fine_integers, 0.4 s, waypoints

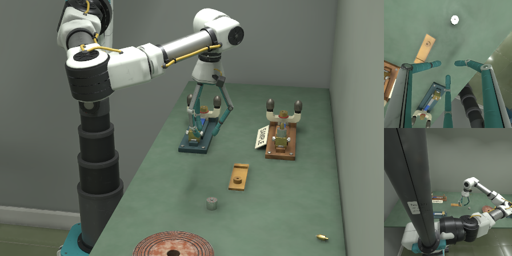R 385 -336 156, -7 0 -100, -99 9 7, 42, tips 0 -27 199, 23 13 199, -24 14 200. Base. Camera 457 -1783 795, -7 91 -40, 100 7 -1
38509,-33616,15648,20876,-22805,-707,4160,0,-2741,19923,2301,1335,19895,-2375,1401,19981,0,0,0

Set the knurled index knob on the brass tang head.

38465,-33581,15691,20869,-22798,-672,4165,0,-2747,19920,2319,1334,19892,-2362,1403,19987,949,-7583,4
